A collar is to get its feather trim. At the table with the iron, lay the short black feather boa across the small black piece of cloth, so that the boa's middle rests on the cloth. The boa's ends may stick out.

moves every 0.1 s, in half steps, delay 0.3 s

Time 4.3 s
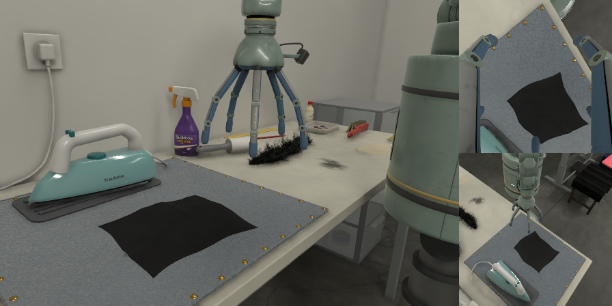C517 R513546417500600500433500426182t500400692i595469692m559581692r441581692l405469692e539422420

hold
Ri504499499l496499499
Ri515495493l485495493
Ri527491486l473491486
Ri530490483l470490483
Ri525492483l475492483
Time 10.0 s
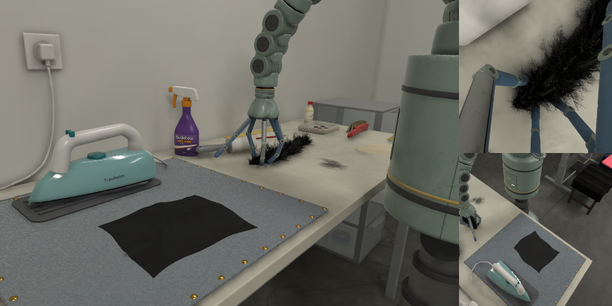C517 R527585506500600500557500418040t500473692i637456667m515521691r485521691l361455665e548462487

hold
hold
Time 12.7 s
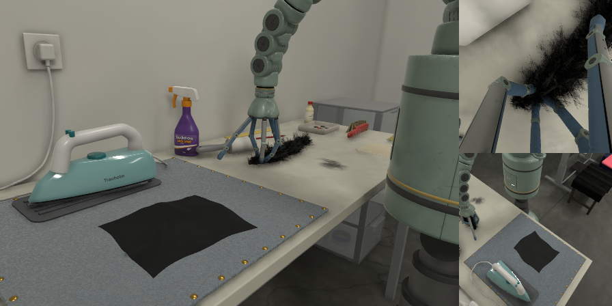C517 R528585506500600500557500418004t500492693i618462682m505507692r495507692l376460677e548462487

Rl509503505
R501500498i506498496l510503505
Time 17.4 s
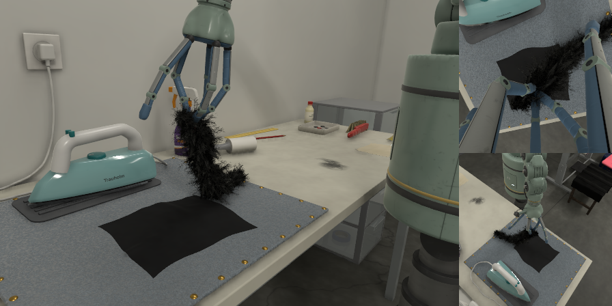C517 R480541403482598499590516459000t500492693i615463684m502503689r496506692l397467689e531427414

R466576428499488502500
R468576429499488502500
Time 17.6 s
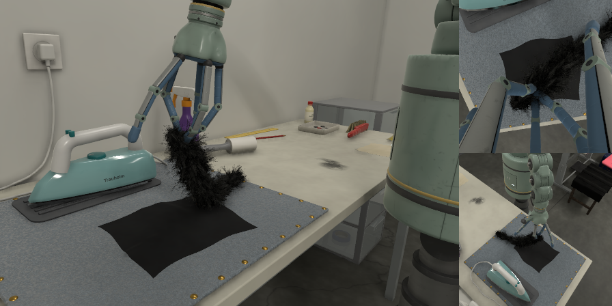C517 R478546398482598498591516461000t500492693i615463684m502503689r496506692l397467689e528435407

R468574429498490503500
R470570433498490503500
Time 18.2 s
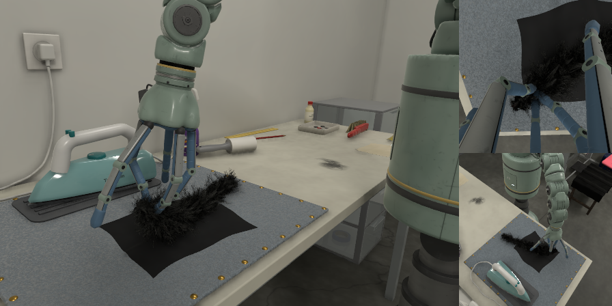C517 R468571373484599495595515474000t500492693i615463684m502503689r496506692l397467689e521461387

R488530476499496502500
R493520482
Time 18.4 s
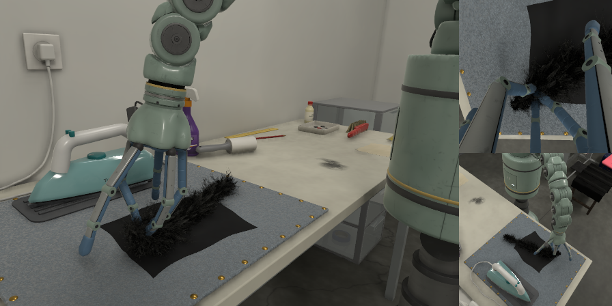C517 R466575369483598494596515475000t500492693i615463684m502503689r496506692l397467689e520469384

R495510486499498502500
hold
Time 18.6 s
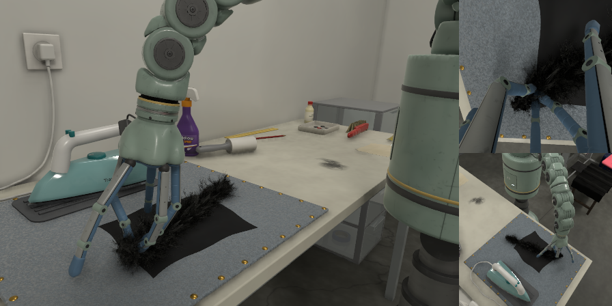C517 R464579365483598494596515477000t500492693i615463684m502503689r496506692l397467689e520474382

R500504500
hold
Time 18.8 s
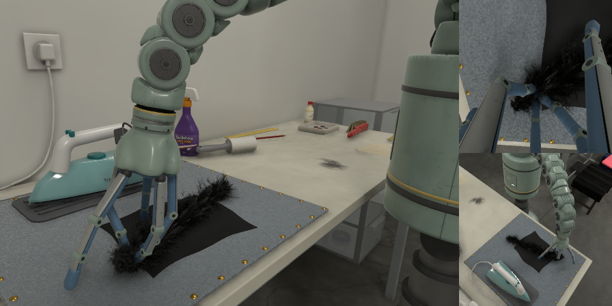C517 R463580363483598493596515478000t500492693i615463684m502503689r496506692l397467689e520476381

hold
hold
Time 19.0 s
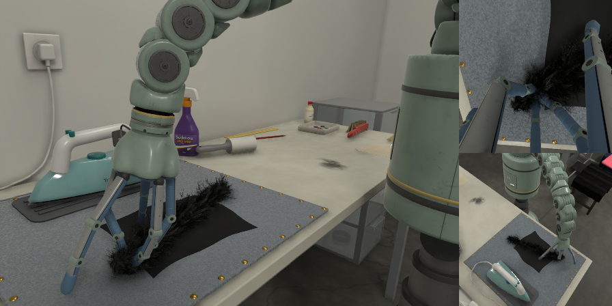C517 R463581363483598493596515478000t500492693i615463684m502503689r496506692l397467689e520476381

R499498502t500540477i506498496m484479486r519474483l497499499e505498496
R499496502t500521487i511496492m494492494r509488491l484495491e505498496
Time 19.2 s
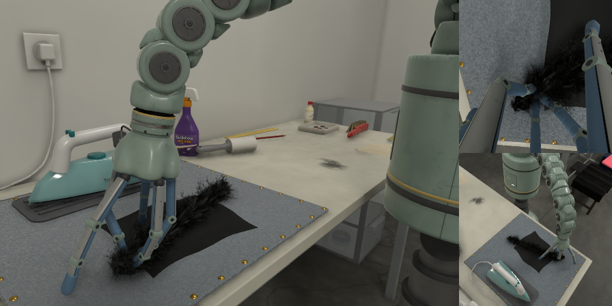C517 R463581363483598493596515478000t500492693i615463684m502503689r496506692l397467689e520476381

R500492500t500497496i517494486m505507500r497504498l480494489
R500486500t500489499i512496490m509513503r493509500l475492483
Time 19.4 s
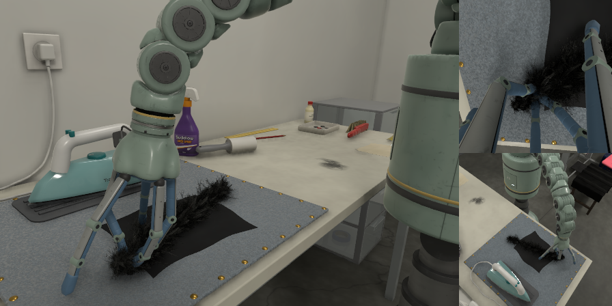C517 R463581363483598493596515478000t500492693i615463684m502503689r496506692l397467689e520476381

R500474500t500484502i509497492m510514505r493509501l479493484
R500460500t500494501i507498494m504505502r497503501
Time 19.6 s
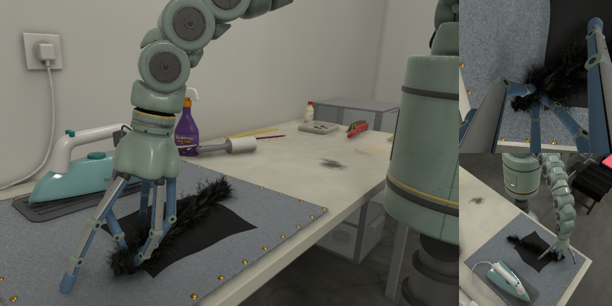C517 R463580363482598493596516478000t500494690i624460678m502502687r494508691l383462681e520476381

R500442500t500496500i507498494m503504500r497504500
R504430501500500500500t500492500i505498495m505508500r495507500
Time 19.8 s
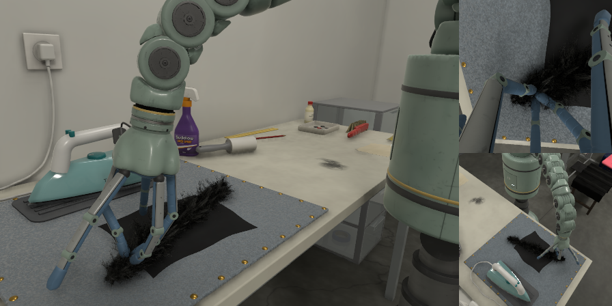C517 R464578363483598493596516478022t500482691i627459676m510514691r490514691l368457670e520473381

R520424507t500486500i505498495m509512500r492511500
R531416513t500484500i506498495m510513500r490513500
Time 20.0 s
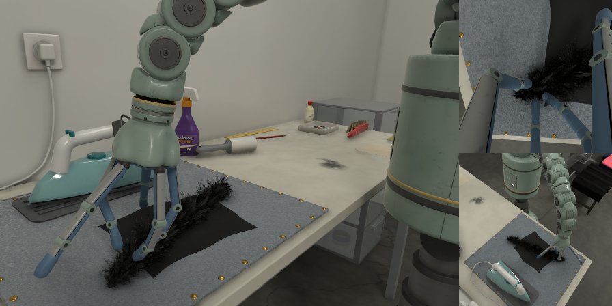C517 R463572363482598493596516478025t500481691i629458674m511515691r489515691l362455666e521468382

R546418519t500484500i506498495m510514500r490514500
R553424522t500484500i505498495m510514500r490514500
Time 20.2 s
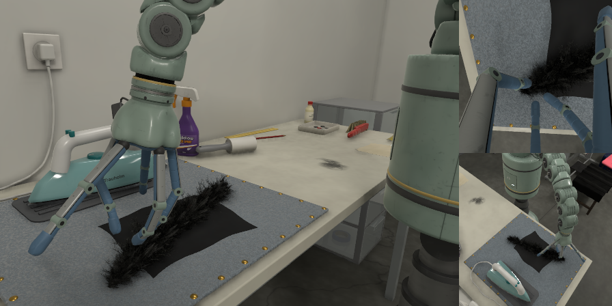C517 R464566364482598493596516478038t500474691i628458675m515520692r485520691l362455666e522459383

R552434521t500484500i506498494m510514500r490514500
R546442519t500484500m510514500r490514500
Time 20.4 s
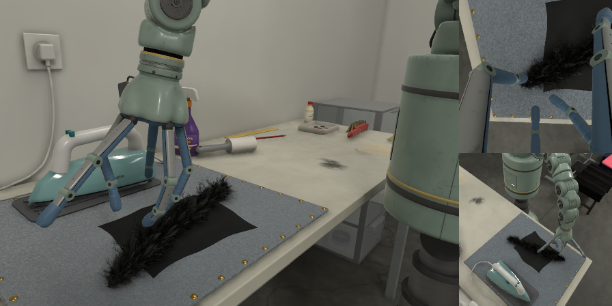C517 R468557365481598493596517478059t500463691i631457672m521529692r479529691l362455666e525447385

R534452515t500488500m508510500r492510500
R525462511
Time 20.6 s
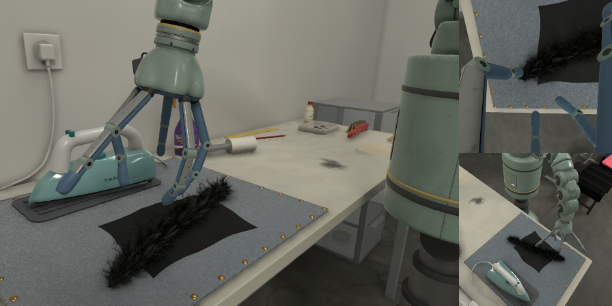C517 R475548368481598493596517478087t500450691i635456669m529540692r471540691l362455666e528438388

R517476507
R512486504
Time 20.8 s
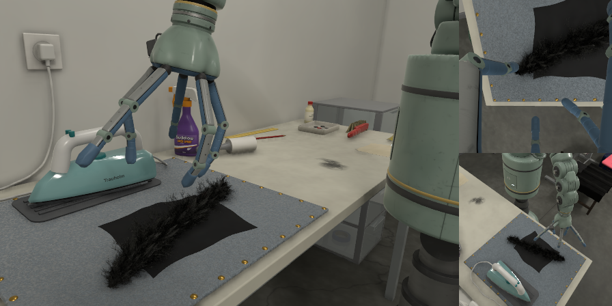C517 R479542369481598493596517478108t500440692i638455666m535549692r465549691l362455666e531431391

hold
hold
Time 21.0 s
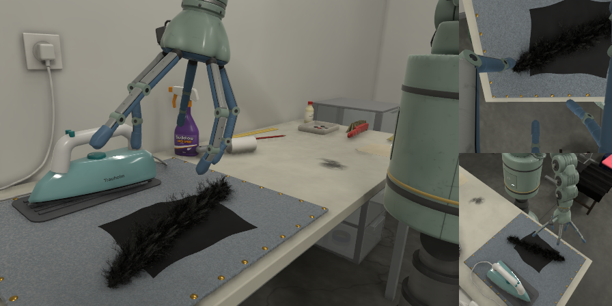C517 R481540370482598493596516478111t500438692i638455665m536550692r464550691l362455666e533428392

hold
hold
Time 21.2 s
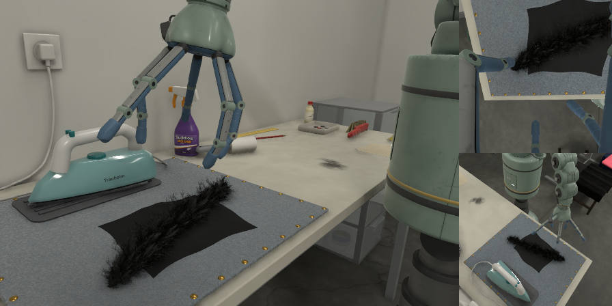C517 R482539371482598493596516478112t500438691i638455665m537550692r463550691l362455666e533427392

hold
hold
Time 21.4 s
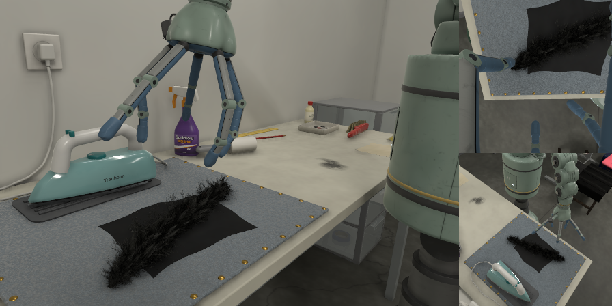C517 R482538370482598493596516478112t500438691i638455665m537550692r463550691l362455666e533428392

hold
hold
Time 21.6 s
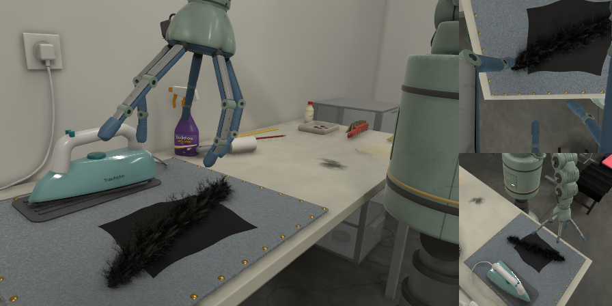C517 R482538370482598493596516478112t500438691i638455665m537550692r463550691l362455666e533428392

hold
hold
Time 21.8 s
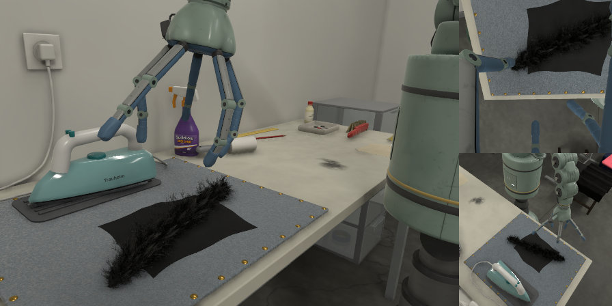C517 R482538370482598493596516478112t500438691i638455665m537550692r463550691l362455666e533428392

hold
hold
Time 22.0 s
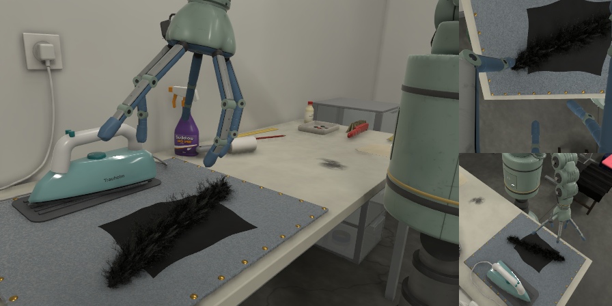C517 R482538370482598493596516478112t500438691i638455665m537550692r463550691l362455666e533428392

hold
hold
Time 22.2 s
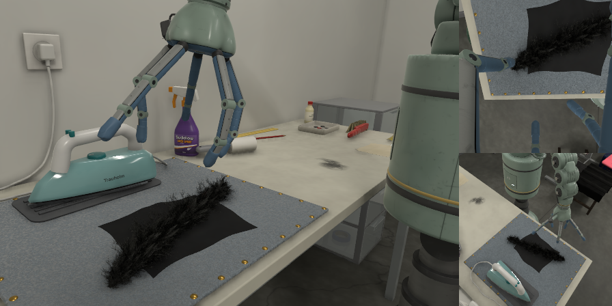C517 R482538370482598493596516478112t500438691i638455665m537550692r463550691l362455666e533428392

done
